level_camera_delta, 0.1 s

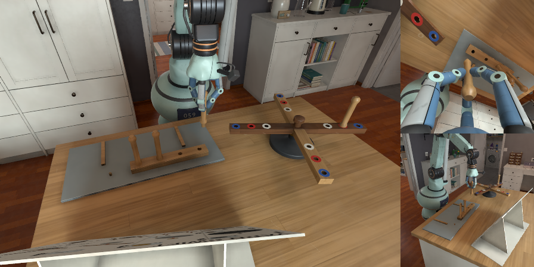R 9 333 546, -1 100 -1, -94 -1 -34, 9, tips 0 -11 145, 12 7 145, -11 6 145. Base. Camera 515, 0 63 78, 100 0 0

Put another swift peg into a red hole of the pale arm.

R546481526501500499506t500521487i473483478m529486478 B500500500
